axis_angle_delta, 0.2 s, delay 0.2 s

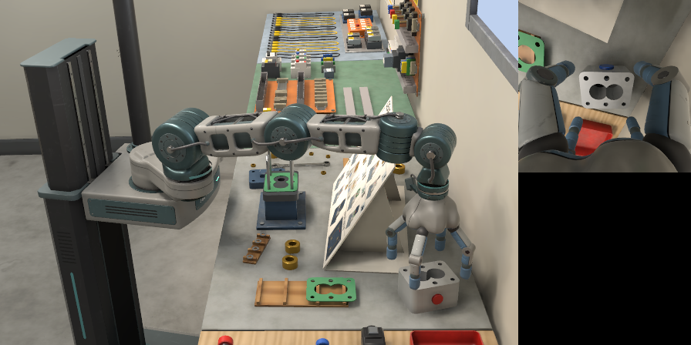R 728 -188 892, 0 0 -100, 96 -26 0, 134, tips 0 -77 158, 76 0 158, 0 76 157, -76 0 157. Base. Camera 767 -1436 1713, -27 86 -44, 96 27 -5

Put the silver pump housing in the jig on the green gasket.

position: 0.1 0.0 -0.4; rotation: 0.12 0.35 -0.93 0.2; gripper: 13.4; thumb: 0.0 0.0 0.0; index: 0.0 0.0 0.0; middle: 0.0 0.0 0.1; ring: 0.0 0.0 0.1
base: 0.0 0.0 0.0
